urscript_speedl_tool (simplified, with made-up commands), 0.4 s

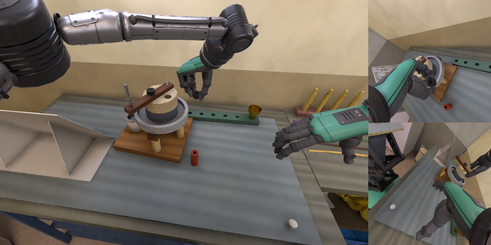R 290 324 222, 0 100 0, -99 0 13, 96, tips 15 -27 114, 21 120 115, 4 120 116, -13 121 113, -28 117 92. L 33 280 430, 0 100 0, 69 0 -73, 19, tips 15 -28 124, 24 -62 126, 6 -61 125, -10 -42 57, -22 -42 52. Base. Head 8 38. Camera 540, -1 68 73, 100 1 0

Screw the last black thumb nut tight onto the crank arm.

right: speedl(in_tool([0.000, 0.000, 0.000, 0.00, 0.00, 0.00]), a=5)
right: rq_move(0)
right: set_thumb([0.000, 0.000, 0.000])
right: set_index([0.000, 0.000, 0.000])
right: set_middle([0.000, 0.000, 0.000])
right: set_ring([0.000, 0.000, 0.000])
right: set_little([0.000, 0.000, 0.000])
left: speedl(in_tool([-0.024, -0.199, -0.078, -0.01, 0.02, -0.59]), a=5)
left: rq_move(244)
left: set_thumb([0.000, 0.005, 0.002])
left: set_index([0.000, 0.000, 0.000])
left: set_middle([0.002, -0.002, 0.002])
left: set_ring([0.002, -0.003, -0.003])
left: set_little([0.000, 0.000, 0.000])
set_base([0.000, 0.000, 0.000])
set_head([0.00, 0.00])
